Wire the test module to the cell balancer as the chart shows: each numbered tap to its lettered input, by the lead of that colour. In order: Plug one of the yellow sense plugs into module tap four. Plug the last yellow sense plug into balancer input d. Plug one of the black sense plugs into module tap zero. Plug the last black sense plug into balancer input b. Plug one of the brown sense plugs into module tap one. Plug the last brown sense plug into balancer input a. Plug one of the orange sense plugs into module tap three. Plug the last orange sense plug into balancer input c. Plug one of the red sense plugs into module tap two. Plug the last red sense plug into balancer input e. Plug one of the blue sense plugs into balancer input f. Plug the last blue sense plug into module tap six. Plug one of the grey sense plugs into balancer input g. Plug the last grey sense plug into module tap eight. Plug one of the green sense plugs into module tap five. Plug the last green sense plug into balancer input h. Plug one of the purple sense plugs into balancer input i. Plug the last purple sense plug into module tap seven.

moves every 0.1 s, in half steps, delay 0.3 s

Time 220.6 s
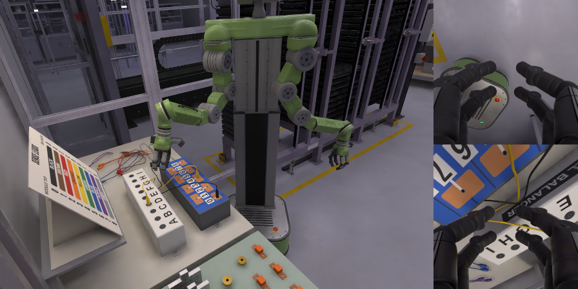C529 R431652476479597485497484401025t518479647i518520647m482520647r482479647e481621547 L672728572501600500538500408024t518520646i518480647m482480647r482520647e599636561

hold
hold
hold
hold
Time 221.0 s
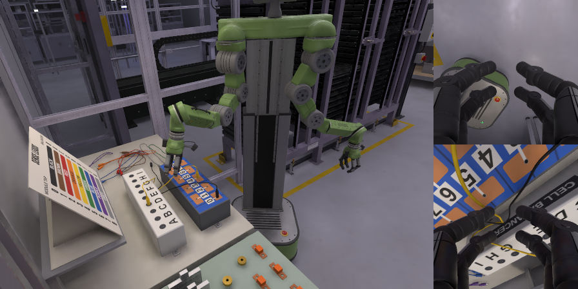C529 R442652469479597485497484401025t518479647i518520647m482520647r482479647e493621539 L681729566500600500539500408024t518520646i518480647m482480647r482520647e610636554

hold
hold
hold
hold
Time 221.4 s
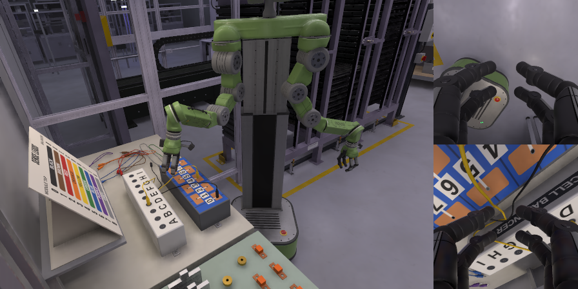C529 R440653470480597485497484401025t518479647i518520647m482520647r482479647e492621539 L680728567501600500539500408024t518520646i518480647m482480647r482520647e610636555

hold
hold
R497498507501506497500
R491496516502512496500
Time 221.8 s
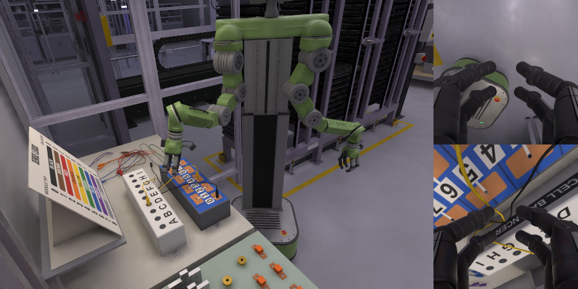C529 R440653470480597485497484401025t518479647i518520647m482520647r482479647e492621539 L680728567501600500539500408024t518520646i518480647m482480647r482520647e610636554

R478494535503522493500
R466494553502532489500
R453494569503542486500
R445494579504546485500
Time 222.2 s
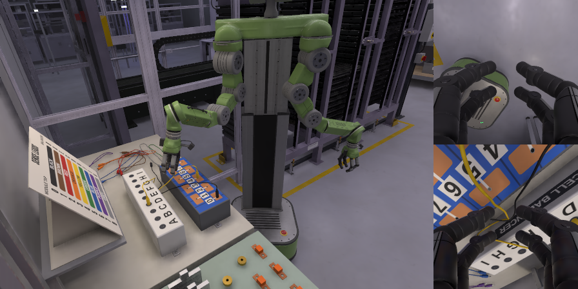C529 R438652474481597488488485402025t518479647i518520647m482520647r482479647e491620540 L680728567501600500539500408024t518520646i518480647m482480647r482520647e610636554

R443498583501548484500
R443504583500548486500
R445516582500546486500
R445526582499544488500
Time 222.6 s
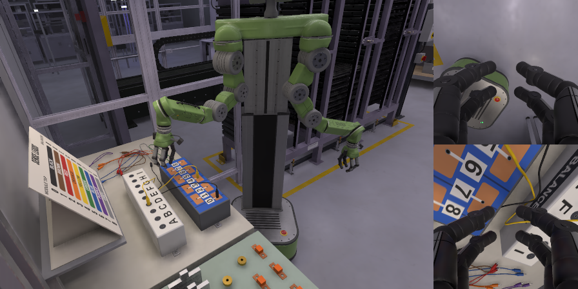C529 R428652489489599494457489411025t518479647i518520647m482520647r482479647e487615543 L680728567501600500539500408024t518520646i518480647m482480647r482520647e610636554

R446536581498544489500
R447542578496542491500
R447548578496540491500
R449552577496540491500e472520519 Le500498500
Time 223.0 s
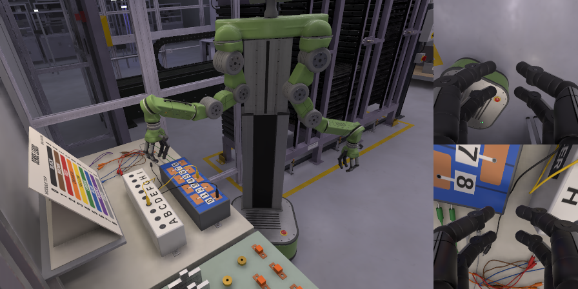C529 R418656504496600495432493427025t518479647i518520647m482520647r482479647e484614546 L680728567501600500539500408024t518520646i518480647m482480647r482520647e610636554

R450554576495538493500
R452558575494536495500
R456554567494530495500
R464548557495524496500
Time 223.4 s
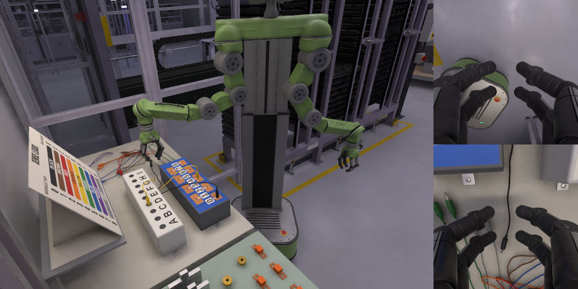C529 R407666520502600492413498450025t518479647i518520647m482520647r482479647e478616551 L680728567501600500539500408024t518520646i518480647m482480647r482520647e610636554

R474534540494516499500
R485522525497510499500
R495508511
hold
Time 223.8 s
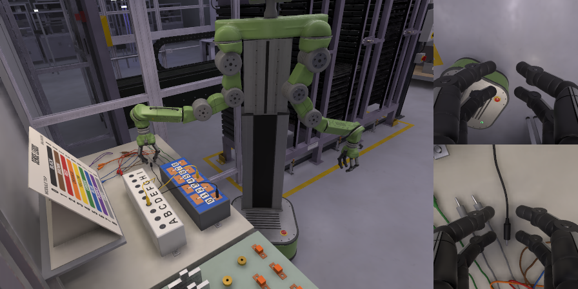C529 R399677533505599487405500469025t518479647i518520647m482520647r482479647e472619555 L680728567501600500539500408024t518520646i518480647m482480647r482520647e610636554

hold
hold
R500508500
R500520500499498503500
